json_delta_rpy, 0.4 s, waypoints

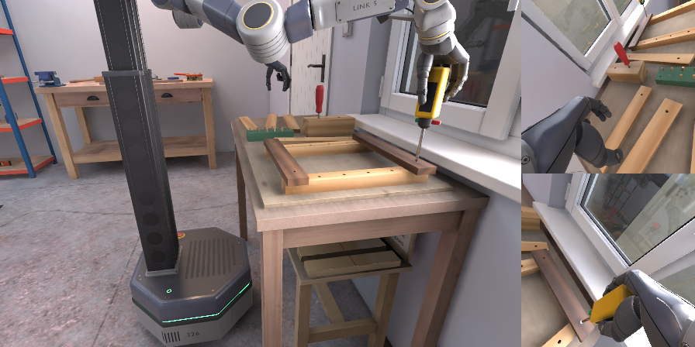R 641 -438 976, 0 3 -100, 90 43 1, 37, tips 9 16 123, 22 66 125, 5 69 125, -13 70 122, -27 65 109. L 440 277 939, 0 0 -100, -82 57 0, 60, tips 15 -9 125, 23 -84 126, 6 -84 125, -10 -40 66, -22 -39 59. Base. Camera 167 -1022 1065, 13 91 -39, 99 -15 -2

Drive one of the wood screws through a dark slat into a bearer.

{"right": {"position": {"x": -1.2, "y": -2.1, "z": -14.5}, "rotation": {"roll": 0.2, "pitch": 0.5, "yaw": -1.0}, "grip": 0.23, "thumb": {"thumb_x": 7.3, "thumb_y": 20.7, "thumb_z": -2.7}, "index": {"index_x": -1.4, "index_y": -9.3, "index_z": -2.3}, "middle": {"middle_x": -1.1, "middle_y": -6.2, "middle_z": -2.4}, "ring": {"ring_x": 0.4, "ring_y": -5.6, "ring_z": -1.2}, "little": {"little_x": 0.1, "little_y": 0.1, "little_z": 0.0}}, "left": {"position": {"x": 1.2, "y": -0.9, "z": -0.3}, "rotation": {"roll": 0.0, "pitch": 0.1, "yaw": 0.0}, "thumb": {"thumb_x": 0.1, "thumb_y": -0.1, "thumb_z": 0.0}, "index": {"index_x": 0.0, "index_y": -0.2, "index_z": 0.0}, "middle": {"middle_x": 0.0, "middle_y": -0.2, "middle_z": 0.0}, "ring": {"ring_x": 0.0, "ring_y": 0.0, "ring_z": 0.1}, "little": {"little_x": 0.2, "little_y": 0.0, "little_z": 0.0}}}
